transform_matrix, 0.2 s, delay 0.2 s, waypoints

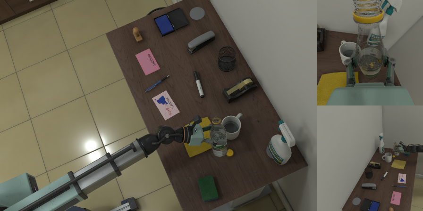R 929 22 165, 89 -32 -32, -20 -91 36, 58. Camera 695 -392 1668, 4 39 -92, 91 -39 -13
matrix: 0.407 -0.199 0.892 0.929 0.257 -0.912 -0.321 0.022 0.877 0.360 -0.320 0.165; gripper: 0.058

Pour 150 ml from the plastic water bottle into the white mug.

matrix: 0.369 -0.245 0.897 0.903 0.064 -0.956 -0.287 0.054 0.927 0.163 -0.337 0.165; gripper: 0.048
